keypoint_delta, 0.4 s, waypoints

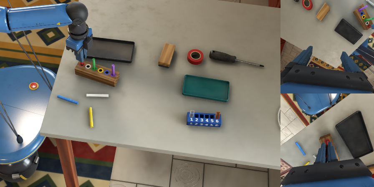R -165 1341 1063, 0 100 0, 50 0 87, 9. L 52 1153 1267, 2 100 -1, -96 1 -28, 94. Camera 1424, 3 83 56, 100 -4 0

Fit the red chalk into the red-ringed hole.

R500508500503501504498501496 L500500500
